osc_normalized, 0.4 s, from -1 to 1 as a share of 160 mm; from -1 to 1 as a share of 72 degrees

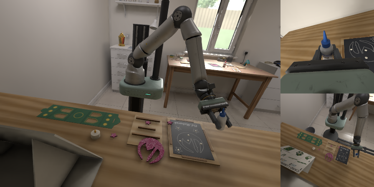R 486 453 83, 89 28 -35, 21 -95 -23, 33. Base. Camera 951 149 422, -88 -10 -46, -15 99 7

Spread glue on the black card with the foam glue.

[-0.015, 0.086, -0.209, -0.147, -0.062, 0.094, 0.49, 0.000, 0.000, 0.000]
